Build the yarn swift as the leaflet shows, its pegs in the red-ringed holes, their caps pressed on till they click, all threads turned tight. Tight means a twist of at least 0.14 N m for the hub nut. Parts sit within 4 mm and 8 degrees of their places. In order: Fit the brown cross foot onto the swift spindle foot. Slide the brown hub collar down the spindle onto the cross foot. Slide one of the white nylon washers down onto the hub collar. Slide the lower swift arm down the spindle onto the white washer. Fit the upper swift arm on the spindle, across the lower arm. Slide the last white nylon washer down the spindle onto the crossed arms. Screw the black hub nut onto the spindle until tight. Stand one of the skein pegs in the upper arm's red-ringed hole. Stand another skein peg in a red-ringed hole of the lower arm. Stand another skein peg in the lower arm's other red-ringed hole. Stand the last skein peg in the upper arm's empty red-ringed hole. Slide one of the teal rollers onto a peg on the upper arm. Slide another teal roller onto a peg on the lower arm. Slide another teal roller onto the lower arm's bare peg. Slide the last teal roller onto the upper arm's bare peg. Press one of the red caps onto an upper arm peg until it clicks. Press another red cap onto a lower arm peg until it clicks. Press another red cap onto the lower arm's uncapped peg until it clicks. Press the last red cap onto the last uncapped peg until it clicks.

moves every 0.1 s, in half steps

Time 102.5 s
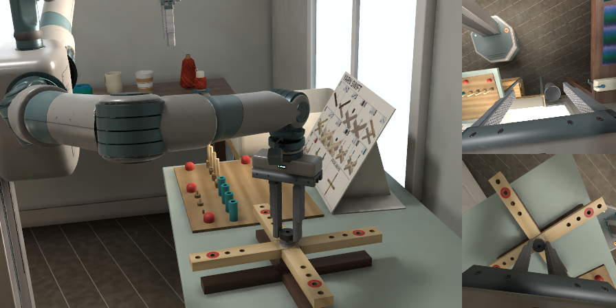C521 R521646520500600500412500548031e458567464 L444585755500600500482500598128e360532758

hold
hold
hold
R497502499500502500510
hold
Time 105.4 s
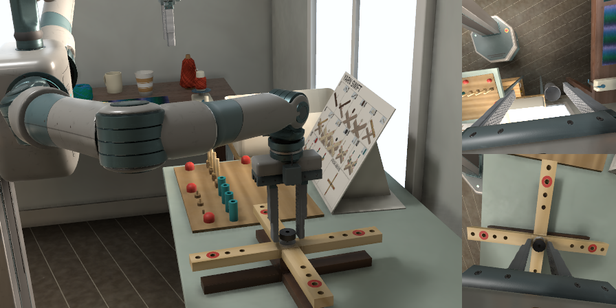C521 R521647519500600500595500531041e458571463 L444585755500600500482500598128e360532758

R498498501500354500500
R500498500500354500500e504500502
R499498498500352500500
R499498498500352500500
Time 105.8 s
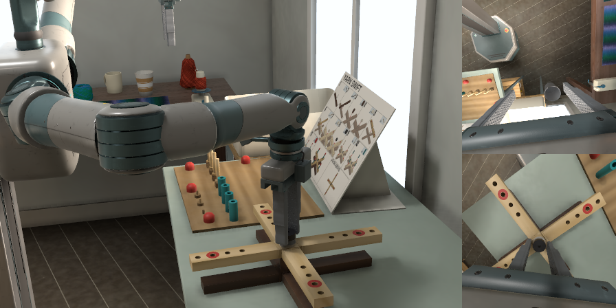C521 R521647519500600500552500585041e458571463 L444585755500600500482500598128e360532758

R497498499500352500500
R497498499500352500500e505500504
R497498499500378500500
R497498499500420500500
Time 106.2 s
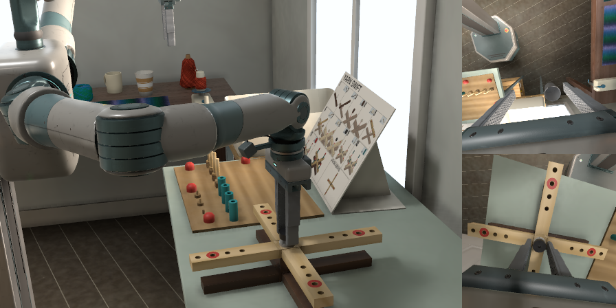C521 R521647519500600500465500594041e458572463 L444585755500600500482500598128e360532758

hold
hold
hold
hold
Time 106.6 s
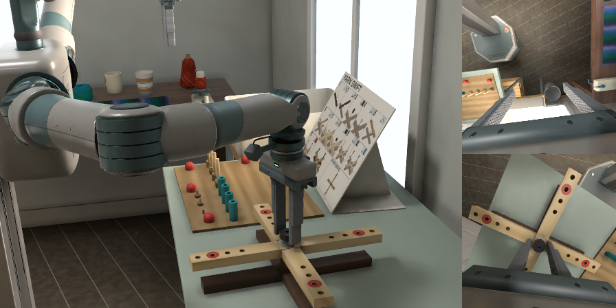C521 R521646519500600500450500586041e458572463 L444585755500600500482500598128e360532758

R500498500500500500479
hold
hold
hold
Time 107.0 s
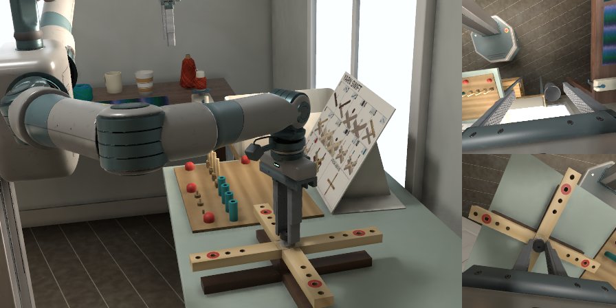C521 R521646519500600500450499586032e458572463 L444585755500600500482500598128e360532758

R497498499499508498500
R497500499499546498500
R499500498500590500500
R499500498500624500500e505496504
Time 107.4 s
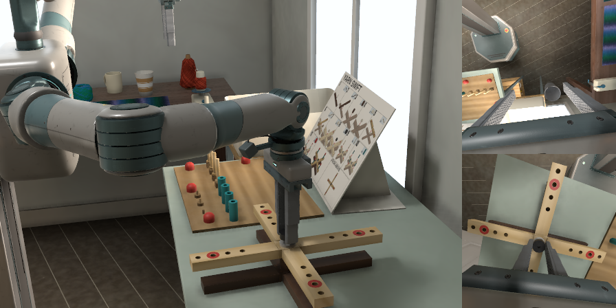C521 R521646519500600500476500597031e458572463 L444585755500600500482500598128e360532758

R499502498500640500500
R499502498500646500500
R499502498500648500500e501494502
R499502498500648500500
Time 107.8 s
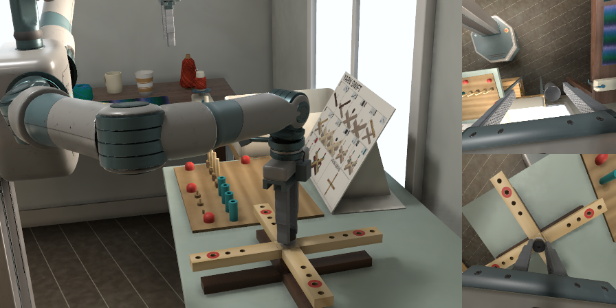C521 R521646520500600500554500584031e458571463 L444585755500600500482500598128e360532758

R498502497500648500500
R498502497500648500500
R498502497500648500500e501494502
R498502497500648500500
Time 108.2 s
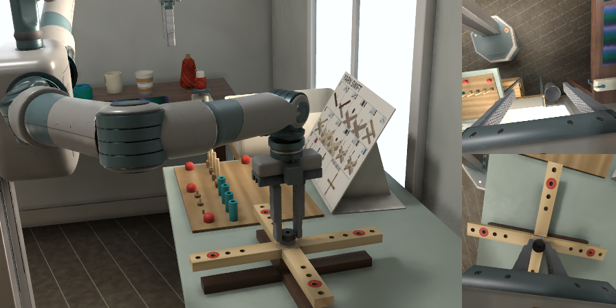C521 R521647520500600500598500518031e458571463 L444585755500600500482500598128e360532758

R498502497500646500500
R498502497498646501500
R497502495498648501500e505496504
R497502495498648501500
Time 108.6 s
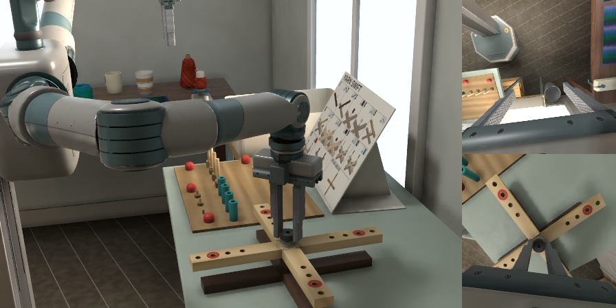C521 R521647520500600500586500449031e458570463 L444585755500600500482500598128e360532758

R495502496500648500500
R496502498500648500500e501494502
R496502498500648500500
R496502498500648500500
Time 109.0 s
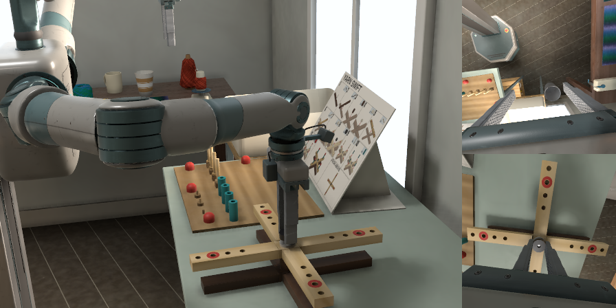C521 R521647519500600500511500401031e458569463 L444585755500600500482500598128e360532758

R496502498500648500500e506494506
R496502498500648500500
R497502499498648501500
R497502499499648503500e506492506
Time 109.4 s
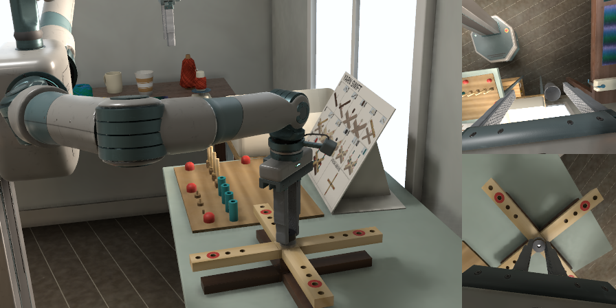C521 R521647519500600500434500425031e458569463 L444585755500600500482500598128e360532758

R497502499501646502500
R496502498500646500500
R496502498500648500500
R496502498500648500500e506496506
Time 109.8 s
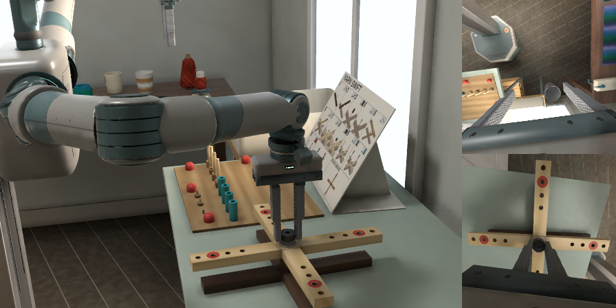C521 R521647519500600500401500486031e458568463 L444585755500600500482500598128e360532758

R497502499501640502500
R497502499499602503500
hold
hold
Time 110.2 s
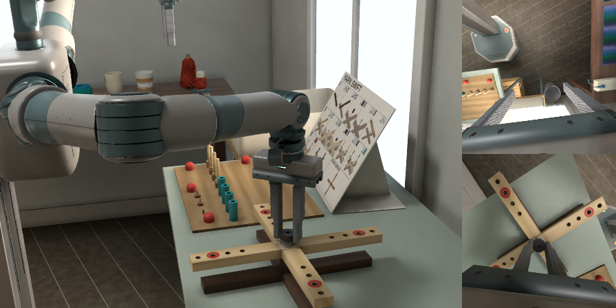C521 R521647519500600500413500548031e458567464 L444585755500600500482500598128e360532758

R496502498500508500500
hold
hold
hold
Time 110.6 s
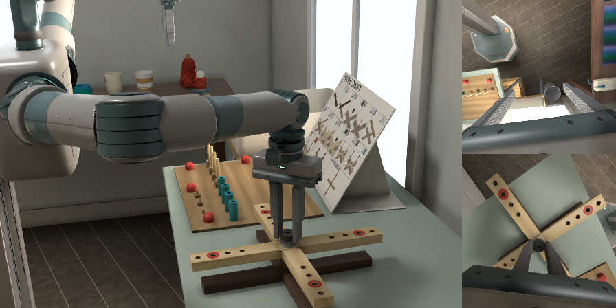C521 R521647519500600500414500551031e458567463 L444585755500600500482500598128e360532758

R497502499500498500511
hold
hold
R497498499
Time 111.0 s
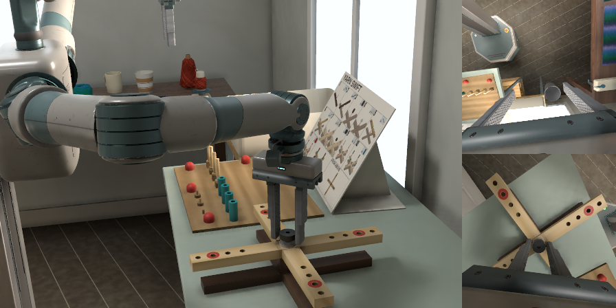C521 R521647519500600500413500550042e458568463 L444585755500600500482500598128e360532758

R497498499500476500500
R497498499500436500500e505496504
R497498499500396500500
R499498498500374500500
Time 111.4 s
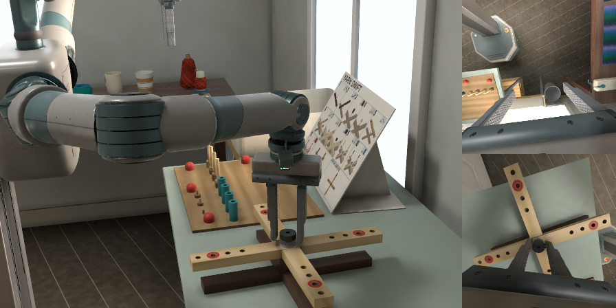C521 R521647519500600500401500516042e458567463 L444585755500600500482500598128e360532758

R499498498500364500500
R499498498500362500500e504504502
R498498501500360500500
R498498501500360500500
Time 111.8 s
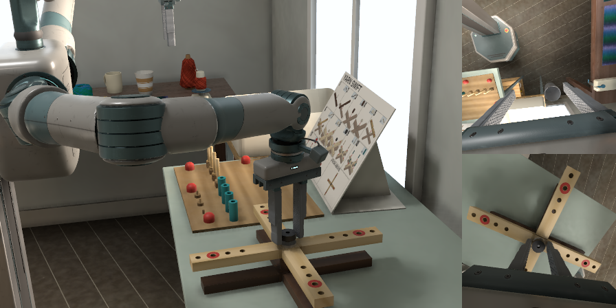C521 R521647519500600500418500443042e458568463 L444585755500600500482500598128e360532758

R498498501500360500500e504502502
R499498498500360500500
R499498498500360500500
R499498498500360500500e504502502
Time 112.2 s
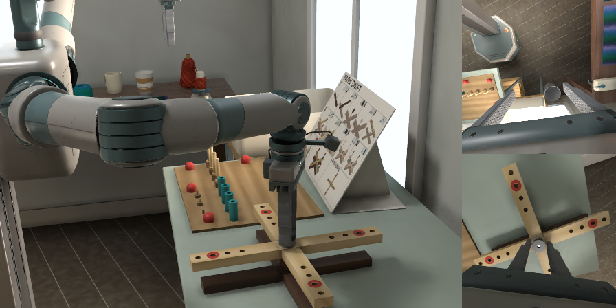C521 R521647519499600499482499402042e458569464 L444585755500600500482500598128e360532758

R497498499502360499500
R497498499502360499500
R497498499500360500500
R499498498500360500500e504504502
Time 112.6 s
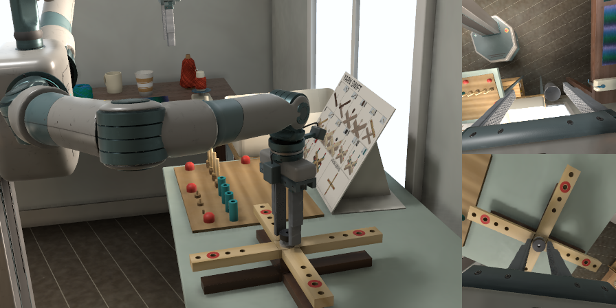C521 R521647519500600500557500418042e458570463 L444585755500600500482500598128e360532758

R499498498500360500500
R500498500500360500500e500498500
R499498498500360500500
R497498499500362500500
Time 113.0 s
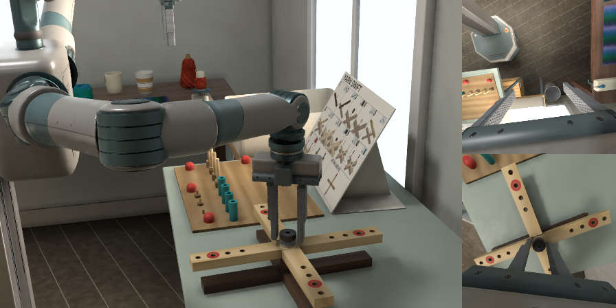C521 R521647519500600499598500482042e458570463 L444585755500600500482500598128e360532758

R497498499500362500500
R497498499500360500500e500500500
R500498500500360500500
R500498500500360500500
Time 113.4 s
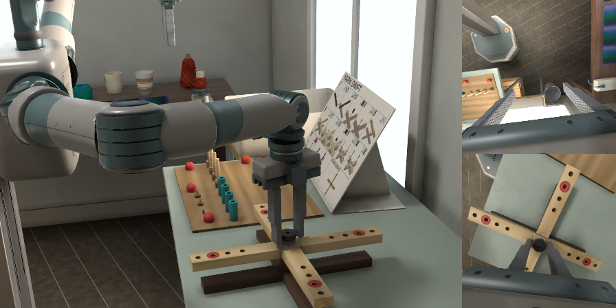C521 R521647519501600500583500556042e458571463 L444585755500600500482500598128e360532758

R498498501500360500500
R497498499500360500500e504504502
R497498499500360500500
R497498499500360500500
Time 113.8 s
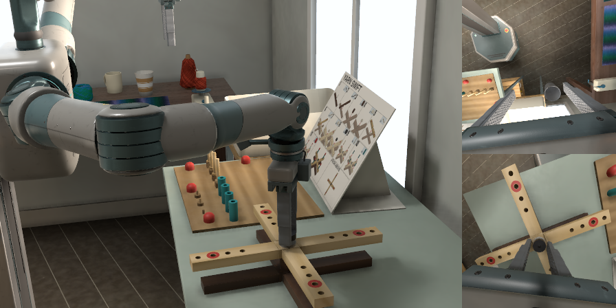C521 R521647519500600500529500596042e458572463 L444585755500600500482500598128e360532758

R497498499500360500500e505498504
R499498498500360500500
R499498498500384500500
R499498498500426500500
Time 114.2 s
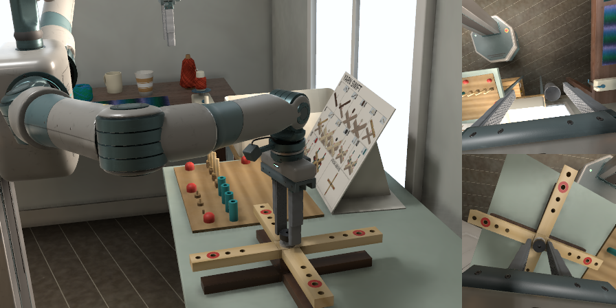C521 R521647519500600501450500586042e458572463 L444585755500600500482500598128e360532758

hold
R497498499500488500500
hold
R498498501
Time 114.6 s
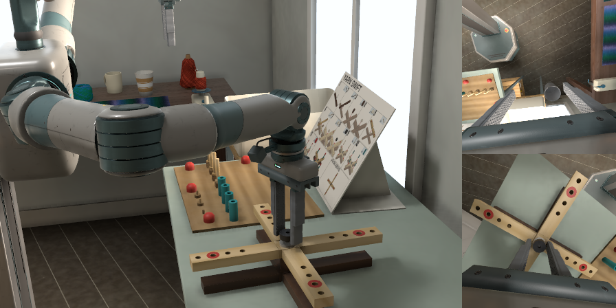C521 R521647519500600500442499581042e458572463 L444585755500600500482500598128e360532758

R498498501500500500479
hold
hold
hold
R499498498500508500500
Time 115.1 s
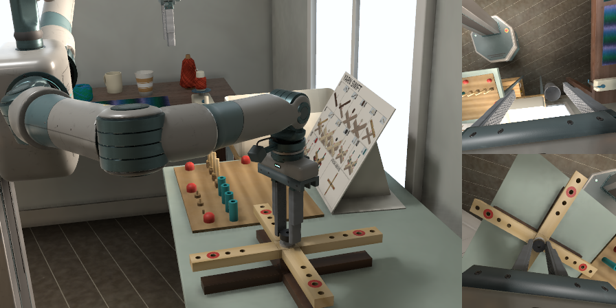C521 R521647519500600500442499581033e458572463 L444585755500600500482500598128e360532758

R499500498500544500500
R499500498500586500500
R499500498500618500500e501494502
R499502498500632500500
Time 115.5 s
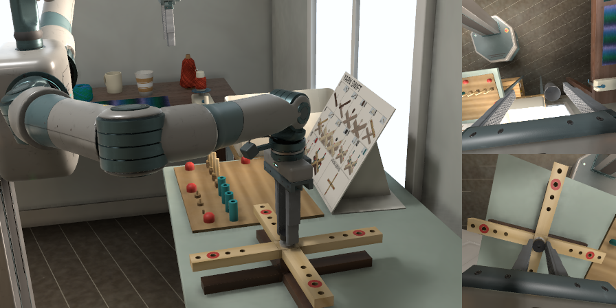C521 R521647519500600501475499597033e458572463 L444585755500600500482500598128e360532758

R499502498500636500500
R499502498500638500500
R499502498500640500500e505498504
R498504497500640500500
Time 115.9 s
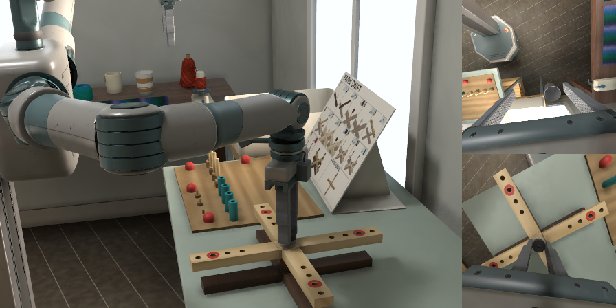C521 R521647519500600500540500592033e458572463 L444585755500600500482500598128e360532758

R498504497500640500500
R498504497500640500500e501494502
R498504497500640500500
R498504497500640500500
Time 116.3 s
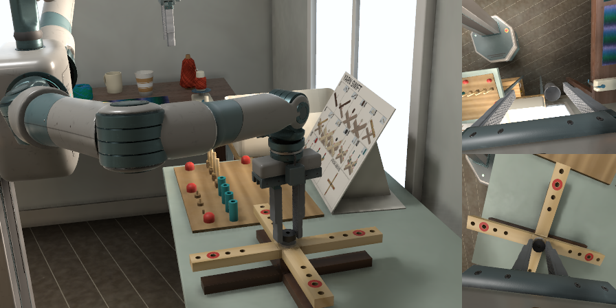C521 R521647520500600500596499528033e458571463 L444585755500600500482500598128e360532758

R498504497500640500500
R498502497500640500500e506492506
R498502497500640500500
R498504497500640500500
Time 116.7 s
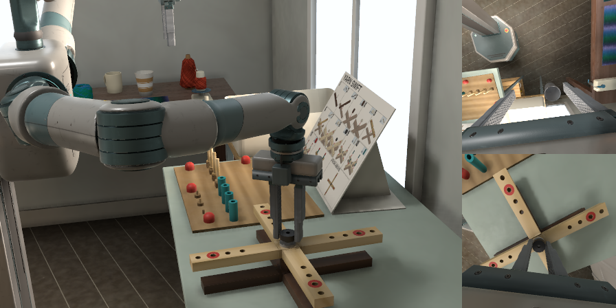C521 R522647520500600500592500461033e458570463 L444585755500600500482500598128e360532758

R498504497500640500500
R496504498500640500500e505498504
R496504498500640500500
R496504498500640500500
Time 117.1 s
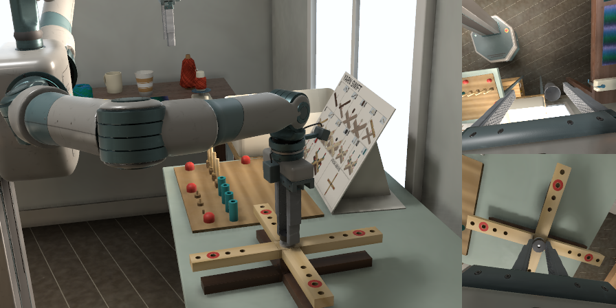C521 R522647519500600500529499404033e458569463 L444585755500600500482500598128e360532758

R496504498501640502500e501494502
R496504498501640502500
R496504498500640500500
R496504498500640500500
